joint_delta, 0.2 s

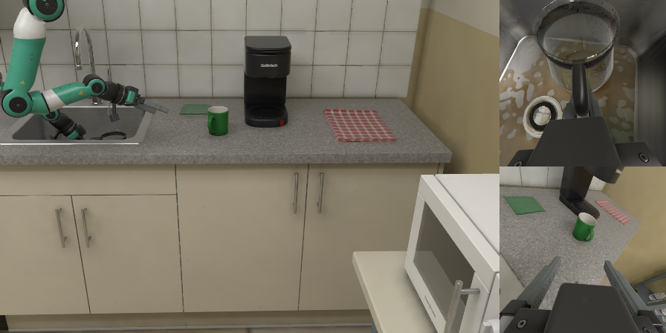R joints 20 -30 132 0 -42 -20, 305 -311 1048, 81 -30 -50, -16 -94 29, 80. L joints -33 -12 74 -1 -26 1, 253 37 792, 49 -31 -81, -54 -84 0, 17. Torso joints 437. Base. Camera -788 -1617 1644, 70 57 -44, 64 -77 1

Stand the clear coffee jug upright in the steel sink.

L499504499499490501522 B500500500
